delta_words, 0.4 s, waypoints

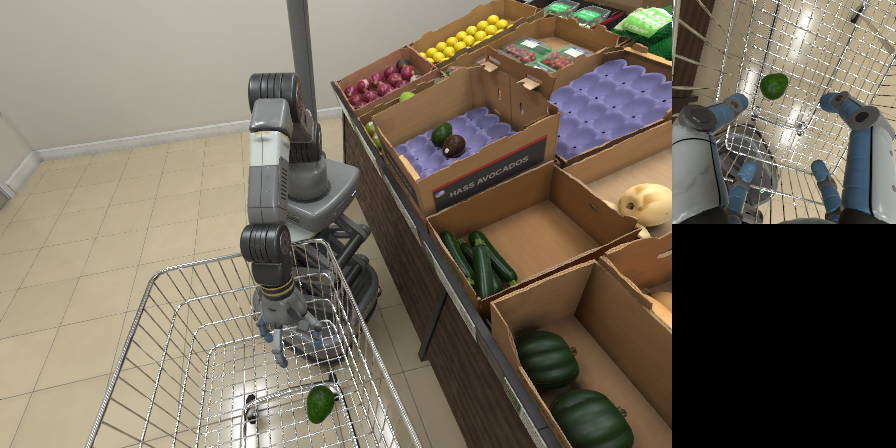R -110 610 295, 9 96 -27, -98 14 17, 88, tips 0 -51 123, 51 0 124, 0 50 123, -51 0 123. Camera 907, -3 70 71, 100 4 0

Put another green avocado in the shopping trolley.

R right 32 up 115 away 33 tipnear 3 tipright 2 open 1t500499500i501500500m500501500r499500500
